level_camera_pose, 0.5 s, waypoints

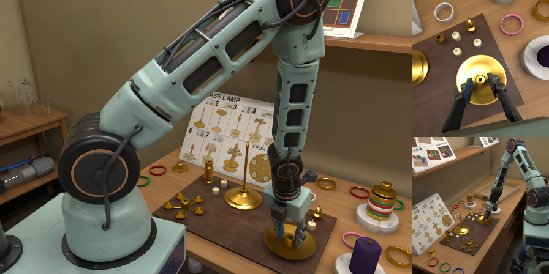R 235 582 678, 22 94 26, 76 0 -65, 42. Base. Camera 624, 1 41 91, 100 -2 0
R559645420522594526576500435042 B500500500

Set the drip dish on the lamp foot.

R559646419522594526576500435014
